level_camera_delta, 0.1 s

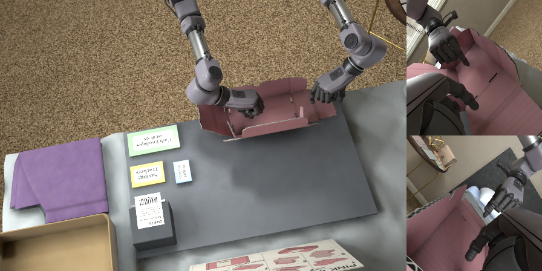R 40 1480 889, 37 90 -22, 92 -31 24, 6, tips 16 33 123, 22 64 125, 5 43 74, -11 40 66, -27 38 59. L 269 1458 914, -2 96 -27, 99 7 15, 49, tips 15 -3 124, 24 -90 126, 5 -43 74, -11 -40 66, -27 -38 59. Base. Camera 2216, -8 87 48, 100 9 0

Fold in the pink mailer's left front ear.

R494519509502500501538t508462501i500500501m500500500r500500500l500500499 L510509555508500501499t500501501i500500500m500500500r500500501l500500501 B500500500
